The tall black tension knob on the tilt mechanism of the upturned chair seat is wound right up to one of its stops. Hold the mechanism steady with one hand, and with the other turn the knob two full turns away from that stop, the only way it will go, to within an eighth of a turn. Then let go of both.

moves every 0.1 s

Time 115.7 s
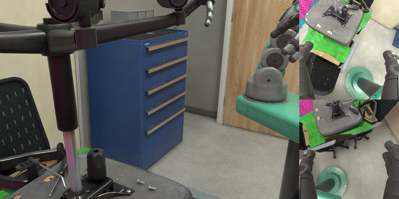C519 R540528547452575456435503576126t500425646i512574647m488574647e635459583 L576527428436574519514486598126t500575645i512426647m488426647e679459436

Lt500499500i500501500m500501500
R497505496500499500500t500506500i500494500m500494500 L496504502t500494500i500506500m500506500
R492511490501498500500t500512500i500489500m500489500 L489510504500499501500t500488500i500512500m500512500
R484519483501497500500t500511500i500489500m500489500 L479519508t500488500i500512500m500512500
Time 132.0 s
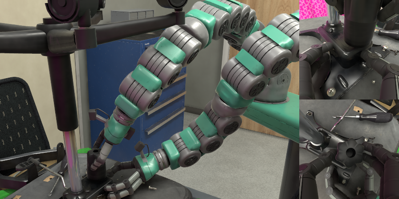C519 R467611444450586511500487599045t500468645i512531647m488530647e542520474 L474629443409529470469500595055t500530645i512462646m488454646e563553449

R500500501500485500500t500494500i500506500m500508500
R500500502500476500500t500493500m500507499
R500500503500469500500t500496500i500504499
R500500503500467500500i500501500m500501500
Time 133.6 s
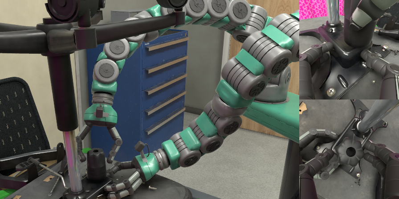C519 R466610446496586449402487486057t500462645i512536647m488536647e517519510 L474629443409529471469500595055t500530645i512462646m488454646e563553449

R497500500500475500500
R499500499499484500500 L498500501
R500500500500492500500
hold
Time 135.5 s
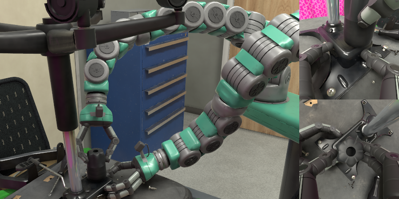C519 R466611446503586448404487474040t500469645i512527647m488525646e514524508 L474629443409529470469500595055t500530645i512462646m488454646e563553449

R502499500500524501500
R502499500500529501500
R502499499500531500500
R502499499500531500500
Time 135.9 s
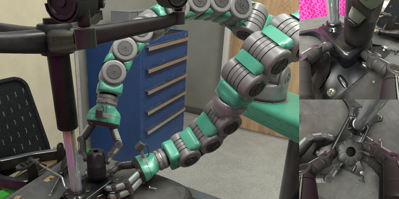C519 R467611446483586452402487512040t500469645i512527647m488525647e520516510 L474629443409529470469500595055t500530645i512462646m488454646e563553449

R502499498500531500500
R502500499500531500500
R501499499500531500500
R501499498500531501500e526492467
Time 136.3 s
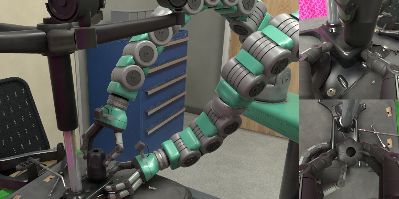C519 R467611445464586464415487552040t500469645i512527647m488525647e528509502 L474629443409529470469500595055t500530645i512463646m488454646e563553449

R501499498500530501500e526497466
R501499497500531500500e527501464 Lt500496499i500506500m500507500
R501500498500531500500e527505463
R500499498500532501500e524510466
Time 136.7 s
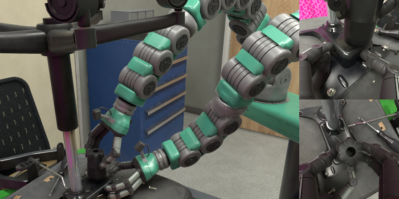C519 R467611445453586481443487581040t500469645i512527647m488525647e538509488 L474629443409529470469500595053t500529644i512463647m488455646e563553449

R499499497500532501500e520514469 Lt500498500
R500499497500532501500
R500500497500532501500
R499500497500530501500
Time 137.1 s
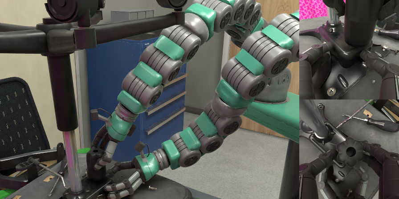C519 R467611445449586503483487598040t500469645i512527647m488525647e544516478 L474629443409529470469500595053t500529645i512463647m488455646e563553449

R499499498500525500500
R499499499500518500500
hold
hold
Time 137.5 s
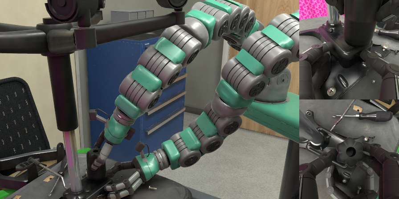C519 R467611444450586513503487599040t500469644i512527647m488526647e542521474 L474629443409529470469500595053t500529645i512463647m488455646e563553449

Rt500529490i500475491m500477491
Rt500513497i500488497m500489497
R499499500500500500500t500499500i500500501m500500501
R499499500501498500500i500501500m500501500
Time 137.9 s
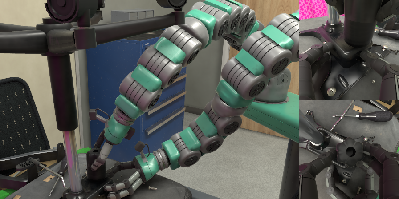C519 R467611444450586512502487599043t500468645i512528648m488527647e542521475 L474629443409529470469500595053t500529645i512463647m488455646e563553449

R499499501501492500500t500499500i500502500m500501500
R500500501500485500500t500499500m500502500
R500500502500477500500t500497500i500503500m500503500
R500501503500471500500t500494500i500507499m500509499
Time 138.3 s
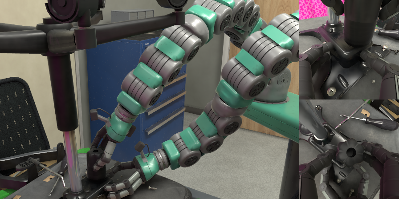C519 R467611445449586500478486597048t500465645i512531647m488530647e544517477 L474629443409529470469500595053t500529645i512463647m488455646e563553449

R499500503500467500500
R500499502499466500500t500498501m500505500
R500500502500468500500t500501501i500501500 Li500506499
R500501502500469500500e477491533
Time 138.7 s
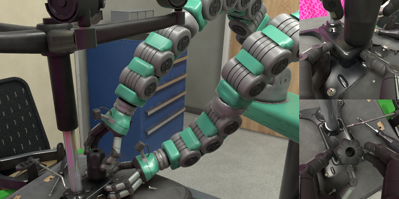C519 R467611445454586477437486577057t500462646i512536647m488537647e539510487 L474629443409529470469500595053t500529645i512463647m488455646e563553449

R499499501500470500500t500501500e475496534
R498500503500471500500e473500536
R499500502500470500500e473505536
R498501502500468500500e474509533
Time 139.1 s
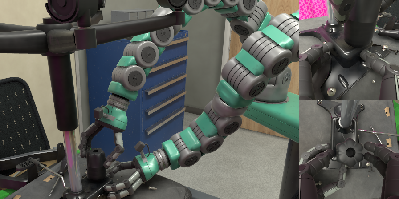C519 R467611445467586460411487544056t500463646i512536647m488537647e528509502 L474629443409529471469500595053t500529645i512463646m488455646e563553449

R498500501500467500500
R496499501500466500500
R497501502500466500500
R497501502500466500500
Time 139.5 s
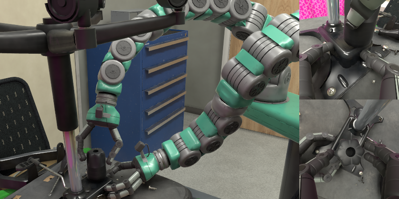C519 R466611446489586450401487499056t500463646i512536647m488536647e519516510 L474629443409529471469500595053t500529645i512463646m488455646e563553449

R498499500500468500500
R497500500500475500500
R498500499500483500500
R500501500500491500500
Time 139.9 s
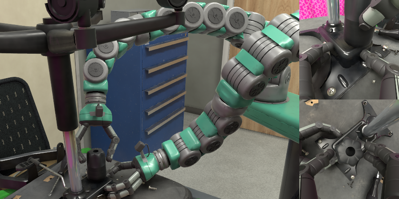C519 R466610446505586449406487468056t500463646i512536647m488536647e514524508 L475629443409529470469500595053t500529645i512463646m488455646e563553449

hold
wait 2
Rt500505500i500495500m500495500
hold
Rt500505500i500495500m500495500
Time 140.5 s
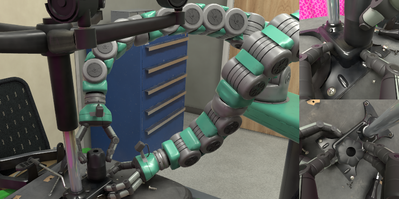C519 R466611446506586449407487466050t500466646i512533647m488533647e513525507 L474629443409529470469500595053t500529645i512463646m488455646e563553449

Rt500505500i500495500m500494500
Rt500505500i500495500m500494500
Rt500501500i500499500m500494500
Rt500504499i500497499m500497499
Rt500517495i500487496m500488496
Rt500528489i500478493m500479493
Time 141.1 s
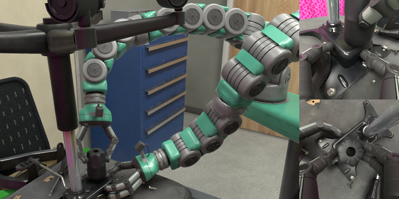C519 R466611446506586449407487466041t500471645i512529646m488528646e513525507 L474629443409529470469500595053t500529645i512463646m488455646e563553449

Rt500533486i500474491m500475491
R500499500500502500500t500531487i500475492
R500499500500508500500t500531487i500474492m500475492
R501499500500515500500
R501499500500523500500
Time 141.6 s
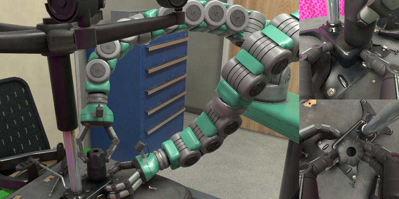C519 R466611446501586449404487476039t500472645i512529646m488527646e515522509 L474629443409529470469500595053t500529645i512463646m488455646e563553449

R502499499500528500500
R502499499499531501500
R502499498499532501500
R501498498500532500500
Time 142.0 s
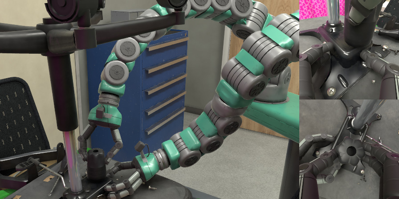C519 R467611446480586452402486517039t500472644i512529647m488527646e521514510 L474629443409529470469500595053t500529645i512463646m488455646e563553449

R501499498500531500500 L498500502
R501499498500531500500
R500499498500530500500e525492467
R500499497500530500500e526497466
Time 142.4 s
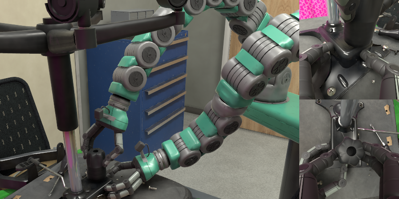C519 R467611445463586465417487555039t500472644i512529647m488527646e530509498 L474629443409529470469500595053t500529645i512463646m488455646e563553449

R500499497499530500500e527501465
R500499497499531501500e527505464 L499500501
R499499497500532501500e525510466
R499499497500532501500
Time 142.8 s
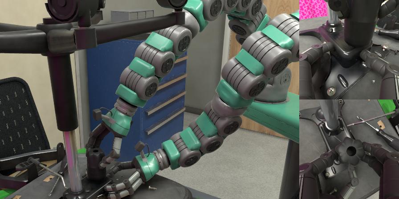C519 R467611445452586483447487584039t500472644i512528647m488527646e540510485 L475629443409529470469500595053t500529645i512463646m488455646e563553449

R499499497500532501500
R499499497500532501500
R498499497500531500500
R498499498500525501500
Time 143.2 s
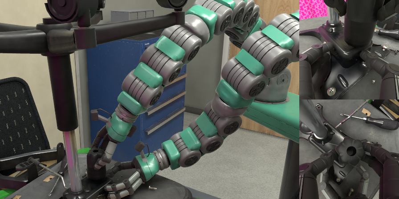C519 R467611444449586505487486598039t500472644i512529647m488527646e544518477 L474629443409529470469500595053t500529645i512463646m488455646e563553449

R498499499500519501500
hold
hold
R498499501500502501500
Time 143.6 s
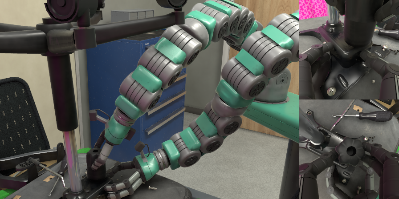C519 R467611444450586513502486599039t500472644i512529647m488527646e542522475 L474629443409529470469500595053t500529645i512463646m488455646e563553449

hold
hold
R498499500500500500500t500522493i500481494m500483495
Rt500506499i500494499m500495499
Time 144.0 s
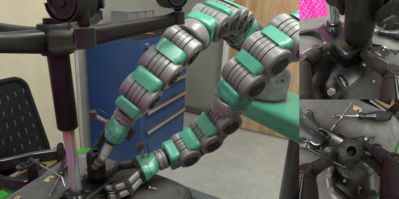C519 R467611444450586513503487599039t500472644i512529647m488527646e542522475 L474629443409529470469500595053t500529645i512463646m488455646e563553449

R498499501500500500500t500499500i500501500m500501500
R498499501500498500500t500499500i500501500m500501500
R499499501500492500500t500499500i500502500m500502500
R499499501500485500500t500499500i500502500m500502500 L498499501
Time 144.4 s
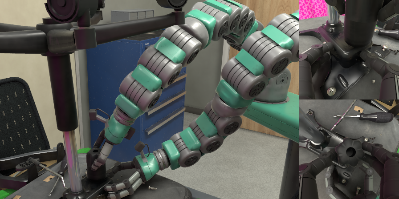C519 R467611445450586510498487599045t500469645i512531647m488529647e542520476 L475629443409529470469500595053t500529645i512463646m488455646e563553449

R500500501500477500500t500495500i500506500m500507500
R501501503501471500500t500494500m500507500
R500499503500468500500m500505500
R499499502500467500500t500498501
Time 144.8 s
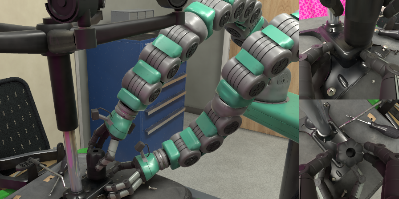C519 R467610445449586491461486591055t500463645i512536647m488536647e544513481 L475629443409529470469500595053t500529645i512463646m488455646e563553449

R500501502500468500500
R500501502500469500500e476490532
R499499502499470500500e474494535
R498499503500471500500e472499536
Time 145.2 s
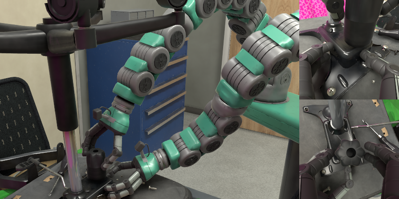C519 R467610445458586470426487566056t500463646i512536647m488536647e534509494 L475629443409529470469500595053t500529645i512463646m488455646e563553449

R499500502500470500500e472503536 L498500501
R499501502500469500500e474508532 Li500506500
R497500501500467500500e475512528
R497500500500466500500
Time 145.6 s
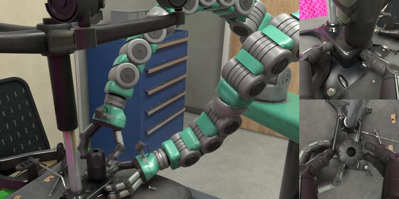C519 R467610445474586456405487529056t500463646i512536647m488536647e524511507 L475629443409529470469500595053t500529645i512463646m488455646e563553449

R497500501500466500500
R496501502500466500500
R497500501500468500500
R498500500500474500500
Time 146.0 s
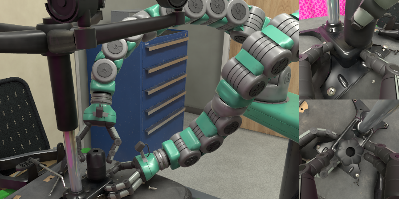C519 R466610446498586449402487483056t500463646i512536647m488536647e515520510 L475629443409529470469500595053t500529645i512463646m488455646e563553449

R499501500500481500500
R500500499499490500500
hold
R500500499500500500500
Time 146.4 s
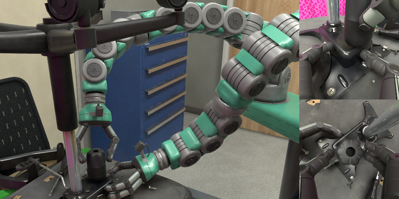C519 R466610446506585449407487466056t500463646i512536647m488536647e513524508 L475629443409529470469500595053t500529645i512463646m488455646e563553449

hold
Rt500504500i500495500m500496500
Rt500505500m500495500
Rt500505500i500494500m500495500
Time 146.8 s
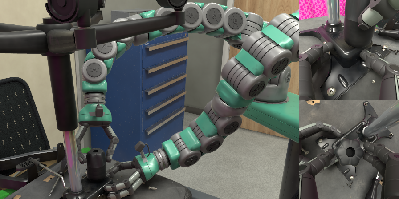C519 R466611445506586449407487466051t500466646i512533647m488534647e513524508 L475629443409529470469500595053t500529645i512463646m488455646e563553449

Rt500506500i500494500m500495500
Rt500501500i500494500m500495500
Ri500494500m500495500
Ri500499499m500495500
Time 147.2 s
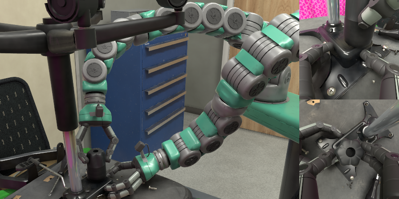C519 R466611445506586449407487466044t500467646i512528647m488527647e513524508 L475629443409529470469500595053t500529645i512463646m488455646e563553449

Rm500495500
Rt500503499i500496499m500499500
Rt500516496i500486497m500490497
Rt500528490i500477493m500481493
Rt500533487i500473491m500475491
R500500501500502500500
R501499501500507500500t500532487
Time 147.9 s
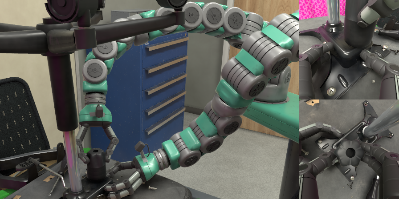C519 R466611445505586449406487468039t500470645i512527647m488526646e513524508 L475629443409529470469500595053t500529645i512463646m488455646e563553449

R501499501500514500500
R501499501500522500500t500531488i500473490m500475491
R502499501500528500500
R502499500500531500500
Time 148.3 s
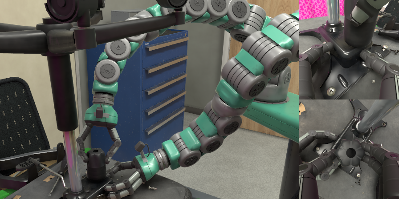C519 R466611445489586450401487499039t500470645i512527647m488526646e517518510 L475629443409529470469500595053t500529645i512463647m488455646e563553449

R502499500500532500500
R502499500500532500500
R502499500500532500500
R502499500500531500500
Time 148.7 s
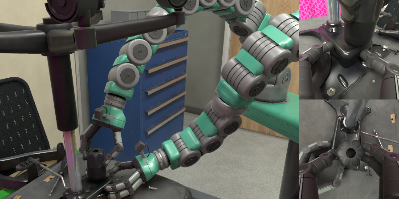C519 R467611445469586459410486541039t500470645i512527647m488526646e525511505 L475629443409529470469500595053t500529645i512463647m488455646e563553449

R502499499500530500500e526492470
R502499499499530500500e527497468
R502499498499530500500e528501466
R502500499500531500500e528505465
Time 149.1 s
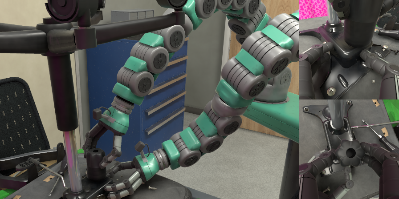C519 R467611445455586475433487573039t500470645i512527647m488526646e536509492 L475629443409529470469500595053t500529645i512463647m488455646e563553449

R501499498500532500500e525509468
R501499498500532500500
R501499498500532501500
R501500498500532501500
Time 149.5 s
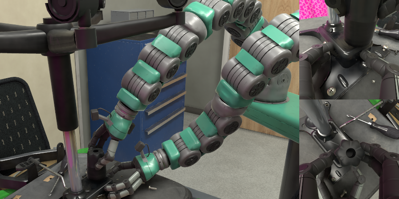C519 R467611445449586497471486595039t500470645i512527647m488526646e544514480 L475629443409529470469500595053t500529645i512463647m488455646e563553449

R501500497500531500500
R500499498499525500500
R500499498499519501500
R500499499500511501500
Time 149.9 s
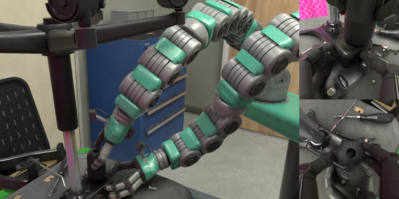C519 R467611444450586512502487599039t500470645i512527647m488526646e542522476 L475629443409529470469500595053t500529645i512463647m488455646e563553449

R500499499500505500500
R500499500
hold
Rt500524492i500479493m500480493
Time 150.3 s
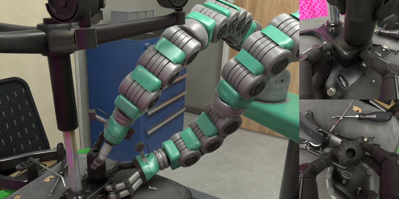C519 R467611444450586513503487599039t500470645i512527647m488526646e541523476 L475629443409529470469500595053t500529645i512463647m488455646e563553449

Rt500508498i500493498m500493498
R500499500500500500500t500499500i500501500m500501500
R500499500500499500500t500499500i500501500m500501500
R500500500500497500500t500499500i500502500m500502500
R500500500500492500500t500499500i500502500m500502500
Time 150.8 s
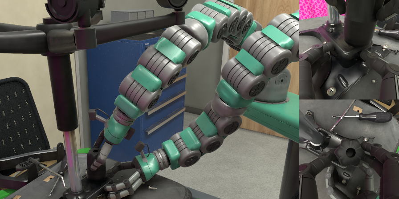C519 R467611444450586512501486599044t500468645i512529647m488528647e542522476 L475629443409529470469500595053t500529645i512463647m488455646e563553449

R501500501500485500500t500495500i500506500m500507500
R500499502500476500500t500493500i500508499m500508500
R500500503500469500500t500494500i500506499m500506500
R499499503499467500500t500498501i500502500
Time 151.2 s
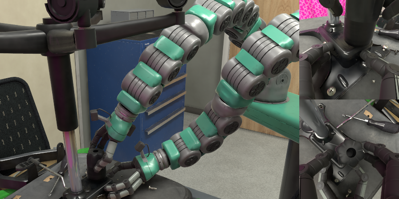C519 R467611445449586497471486595057t500462645i512536647m488535647e544516479 L475629443409529470469500595053t500529645i512463647m488455646e563553449

R500499502499467500500t500501501
R500500502500468500500
R500500502500469500500
R498499501500470500500e473494534
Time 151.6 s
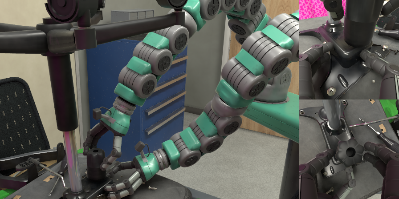C519 R467610445455586474432487573057t500463646i512536647m488536647e536509491 L475629443409529470469500595053t500529645i512463647m488455646e563553449

R499501502500470500500e474500534
R498500503500470500500e474504534
R499501502500468500500e473508533
R498500501500467500500
